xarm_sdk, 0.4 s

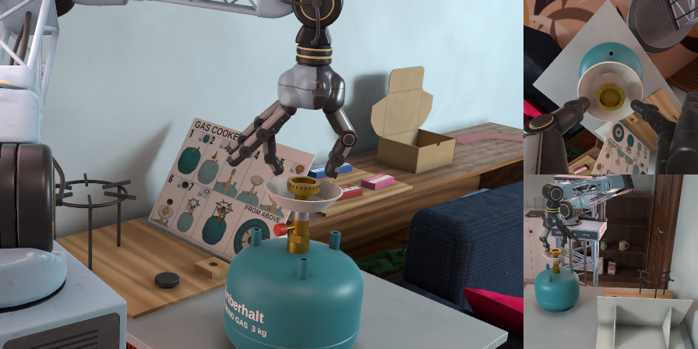R 626 89 1090, 0 0 -100, -81 59 0, 70, tips 0 -48 176, 30 123 158, 0 46 178, -30 124 157. Camera -215 -838 1454, 60 74 -30, 79 -61 7
arm.set_servo_cartesian([625.7, 89.1, 1090.2, -179.7, 0.1, -126.1])
arm.set_gripper_position(392)
arm.move_thumb(0.0, -47.9, 175.7)
arm.move_index(30.3, 123.1, 158.5)
arm.move_middle(0.0, 45.6, 178.2)
arm.move_ring(-30.3, 124.1, 157.4)

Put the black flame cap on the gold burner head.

arm.set_servo_cartesian([609.6, 160.8, 1102.8, -179.7, 0.2, -99.8])
arm.set_gripper_position(394)
arm.move_thumb(0.0, -48.0, 176.4)
arm.move_index(30.3, 125.2, 156.5)
arm.move_middle(0.0, 46.5, 178.1)
arm.move_ring(-30.3, 124.2, 157.4)
